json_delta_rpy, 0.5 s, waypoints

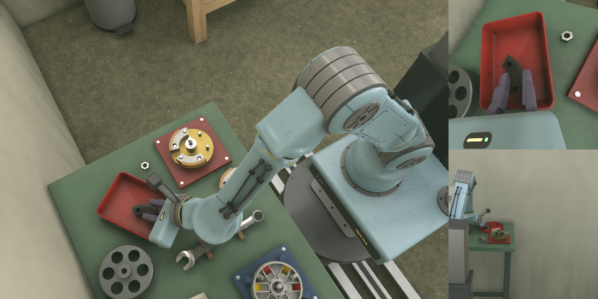R 604 -156 852, 49 -62 -61, -79 -61 -1, 22. Camera 590 115 1692, -20 -34 -92, -86 51 1

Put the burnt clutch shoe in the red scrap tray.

{"arm": {"position": {"x": 0.0, "y": -0.1, "z": -5.0}, "grip": 0.47}}
